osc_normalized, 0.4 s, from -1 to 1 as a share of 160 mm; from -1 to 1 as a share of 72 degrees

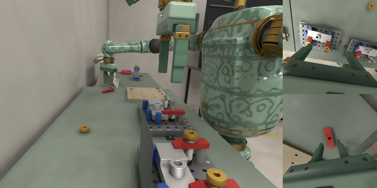R 606 -399 45, 0 0 -100, 72 -69 0, 42. L 420 343 224, -1 -1 -100, 0 -100 1, 110. Base. Camera 514 704 269, -10 -96 -25, -99 9 6

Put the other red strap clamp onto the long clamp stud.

[0.015, 0.017, -0.090, -0.009, 0.006, 0.004, 0.23, 0.000, 0.000, 0.000, 0.000, 0.000, 0.000, -1.00, 0.000, 0.000, 0.000]
